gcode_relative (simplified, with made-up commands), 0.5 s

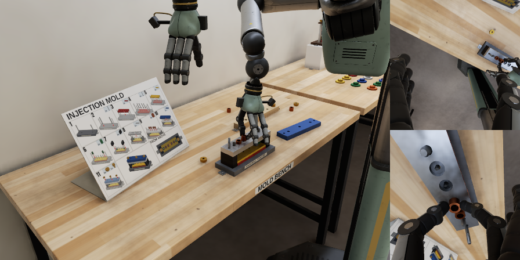R 348 86 111, 9 17 -98, -77 64 4, 15, tips 0 -18 145, 23 88 140, 0 15 147, -23 88 139. L 438 351 413, 0 0 -100, 0 -100 0, 126, tips 0 76 145, 23 -74 147, 0 -74 147, -23 -74 147. Base. Camera 92 1113 655, 36 -82 -45, -92 -38 -4

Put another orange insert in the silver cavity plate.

T1 G91 G1 X2.2 Y2.3 Z-2.2 A-6.7 B5.6 C-0.6 S0.1
T2 G91 G1 X0.1 Y0.0 Z0.0
